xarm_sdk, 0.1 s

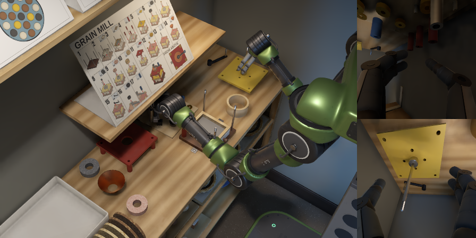R 534 -373 142, 32 -16 -93, 6 99 -15, 115, tips 0 -67 145, 12 65 147, -12 65 147. L 743 23 121, 47 -65 -60, 82 57 2, 31, tips 0 24 145, 12 -24 147, -12 -23 147. Base. Camera -57 991 1427, 38 -53 -76, -81 -59 1
right.set_servo_cartesian([534.1, -373.1, 141.8, -170.9, 18.9, 179.7])
right.set_gripper_position(774)
right.move_thumb(0.0, -66.6, 145.3)
right.move_index(11.5, 65.1, 146.7)
right.move_middle(-11.5, 65.4, 146.7)
left.set_servo_cartesian([743.2, 23.0, 121.0, 178.2, 53.3, 123.2])
left.set_gripper_position(207)
left.move_thumb(0.0, 24.3, 145.3)
left.move_index(11.5, -23.5, 146.9)
left.move_middle(-11.5, -23.4, 146.8)
base.move(0.0, 0.0, 0.0)

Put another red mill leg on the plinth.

right.set_servo_cartesian([534.1, -373.1, 141.7, -170.9, 18.9, 179.7])
right.move_thumb(0.0, -66.3, 145.4)
right.move_middle(-11.5, 65.8, 146.7)
left.set_servo_cartesian([784.0, 23.9, 95.1, 179.9, 47.2, 120.5])
left.set_gripper_position(209)
left.move_thumb(0.0, 23.7, 145.5)
left.move_index(11.5, -23.6, 146.8)
left.move_middle(-11.5, -24.1, 146.2)
base.move(0.0, -0.2, 0.0)
